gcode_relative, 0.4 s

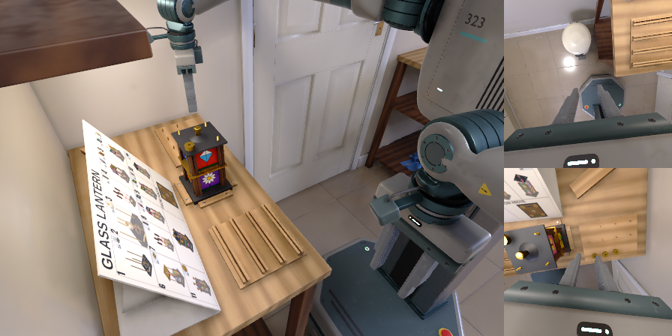R 528 -515 192, 0 0 -100, -25 -97 0, 34. L 406 140 178, 0 0 -100, 6 -100 0, 46. Base. Camera 719 265 630, -33 -67 -66, -89 45 -1

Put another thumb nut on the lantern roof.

T1 G91 G1 X-24.7 Y-67.6 Z-59.7 A0.2 B-0.1 C10.7 S34.2
